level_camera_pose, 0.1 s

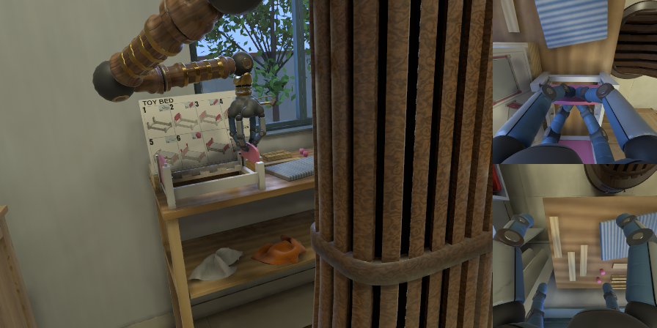R 421 201 1337, 0 100 0, -91 0 42, 195, tips 0 -110 179, 109 0 179, 0 109 179, -109 0 179. L -13 250 1161, 0 100 0, 92 0 -39, 8, tips 0 14 177, 12 2 178, -1 -14 178, -14 -2 177. Base. Camera 1144, -2 26 97, 100 8 0
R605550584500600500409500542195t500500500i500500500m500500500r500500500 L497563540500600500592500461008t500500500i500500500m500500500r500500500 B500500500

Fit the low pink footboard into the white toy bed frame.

L497564540500600500592500461000t497484489i481486487m513520486r518514488
